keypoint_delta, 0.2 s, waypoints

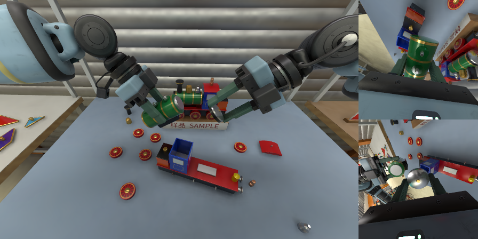R 102 202 249, -72 69 4, 69 72 -7, 54. L -46 233 278, 56 82 -10, 9 6 99, 54. Base. Camera 447, 0 69 73, 100 0 0

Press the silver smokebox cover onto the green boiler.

R464487518496482500472477506 L500500500499499490501500510 B500500500
